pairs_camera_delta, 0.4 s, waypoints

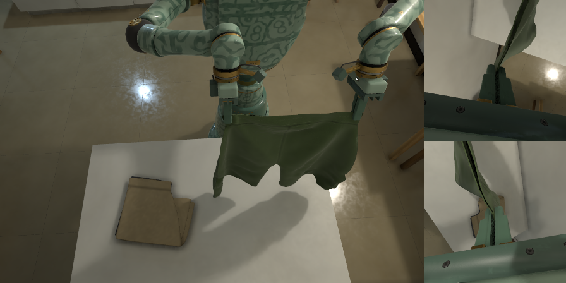R 43 -66 801, 5 79 61, 0 61 -79, 3. L 398 -75 791, 5 79 61, 0 -61 79, 3. Base. Camera 1246, -4 -45 -89

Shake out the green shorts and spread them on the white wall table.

R: position x=+0 y=+2 z=+0 rotation rx=+0.1 ry=+0.0 rz=+0.0 grip=-3 | L: position x=+0 y=+2 z=+0 grip=-3 | base forward=+27 left=+0 turn_left=+0.0
